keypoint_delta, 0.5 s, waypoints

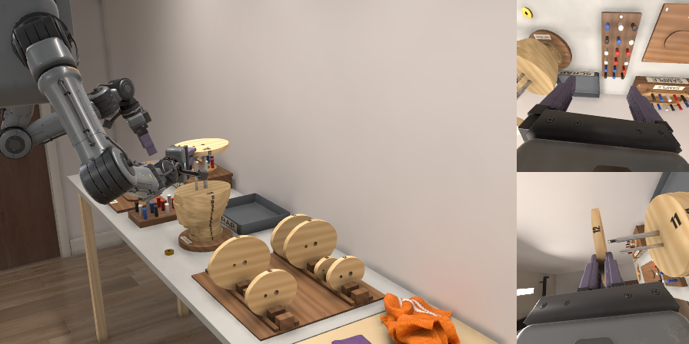R -218 520 1832, 27 0 96, 0 100 0, 13. L -381 559 2074, 32 94 11, -33 0 94, 94. Base. Camera 818, -1 30 95, 100 4 0

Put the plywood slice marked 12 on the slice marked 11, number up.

R499549501501509500501483500 L500500500 B500500500
